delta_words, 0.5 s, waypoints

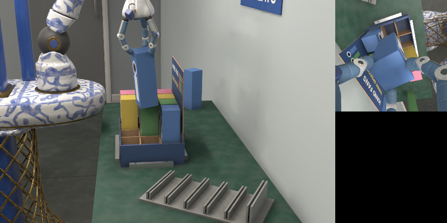R -75 208 1245, 7 99 10, -76 -1 65, 58, tips 0 -38 147, 28 17 146, -35 20 147. Base. Camera 569, 0 31 95, 100 0 0

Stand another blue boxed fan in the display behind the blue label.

R left 1 down 93 near 21 tipaway 2 cw 12 close 15t500511497i495496499m512490497 B500500500
